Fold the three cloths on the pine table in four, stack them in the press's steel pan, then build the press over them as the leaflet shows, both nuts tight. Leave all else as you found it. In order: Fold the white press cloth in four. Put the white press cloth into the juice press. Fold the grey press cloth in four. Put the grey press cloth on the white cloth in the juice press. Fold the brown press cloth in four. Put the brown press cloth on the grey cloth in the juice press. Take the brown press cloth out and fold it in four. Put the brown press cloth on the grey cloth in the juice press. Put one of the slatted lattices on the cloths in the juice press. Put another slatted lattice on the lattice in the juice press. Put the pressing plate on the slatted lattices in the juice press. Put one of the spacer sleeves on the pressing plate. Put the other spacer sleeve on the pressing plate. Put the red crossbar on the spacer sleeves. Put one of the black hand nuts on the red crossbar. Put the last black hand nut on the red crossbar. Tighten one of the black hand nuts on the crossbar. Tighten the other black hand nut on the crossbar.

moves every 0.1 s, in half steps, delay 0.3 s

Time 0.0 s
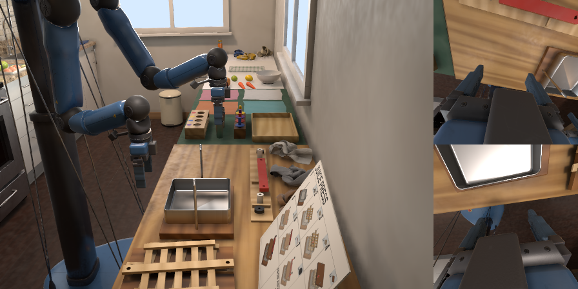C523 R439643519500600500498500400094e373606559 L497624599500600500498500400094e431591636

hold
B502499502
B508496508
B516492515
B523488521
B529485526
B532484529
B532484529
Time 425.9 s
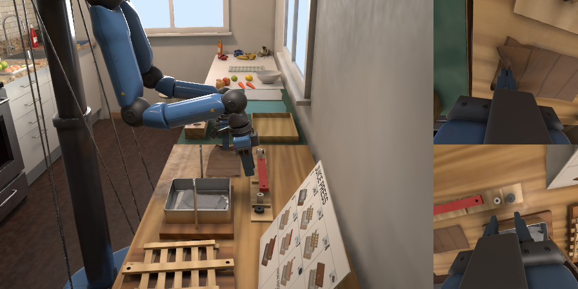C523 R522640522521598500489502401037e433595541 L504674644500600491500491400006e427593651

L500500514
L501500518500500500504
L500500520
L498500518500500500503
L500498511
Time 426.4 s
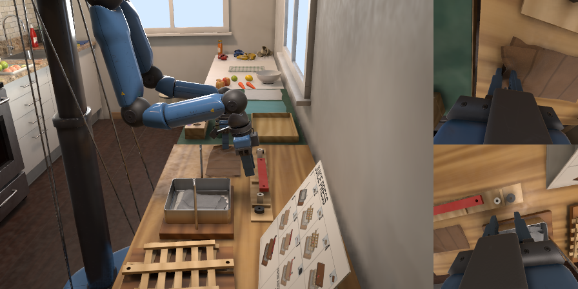C523 R522640522521598500489502401037e433595541 L504674648500600491500491400023e427593652

L500494506500500500505
L500486503
L499480501500500500503
L500480497
L500488492500500500503
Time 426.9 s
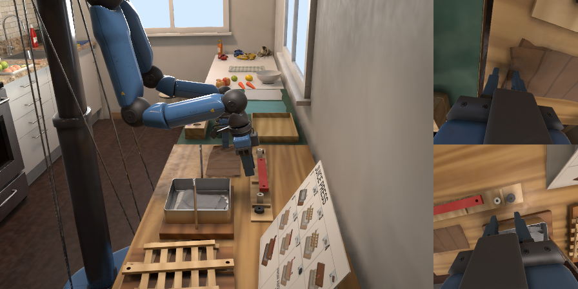C523 R522640522521598500489502401037e433595541 L504674651500600491499491400031e427593652

L500494486
L499496482
L500498480
L500498483
hold
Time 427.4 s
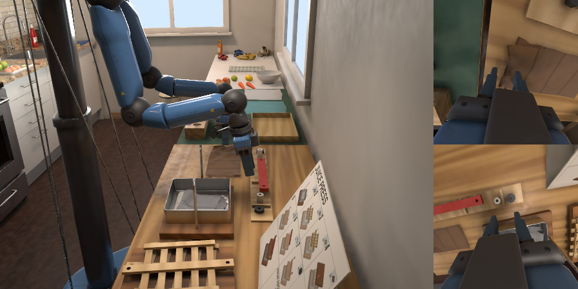C523 R522640522521598500489502401037e433595541 L504670649500600491500491400037e426593652

hold
L500500500
hold
hold
hold
hold
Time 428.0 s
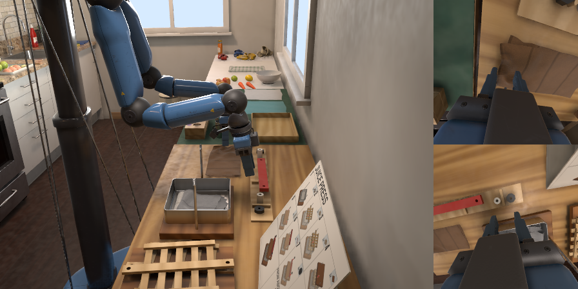C523 R522640522521598500489502401037e433595541 L504670646500600491499491400037e426593651

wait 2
L501504501500502500500
L504510504500504500500
L506514506500506500500
L506516506500506500500
L501516504500504500500
L500514500
L500514500
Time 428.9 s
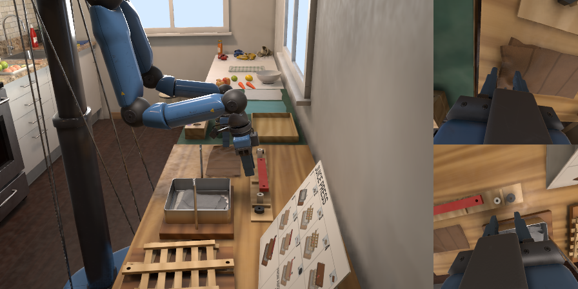C523 R522640522521598500489502401037e433595541 L505672647500600491497491400037e427593651

L500514500
L500510500
L499506499500500500496
L499506496
L499506493499500501490
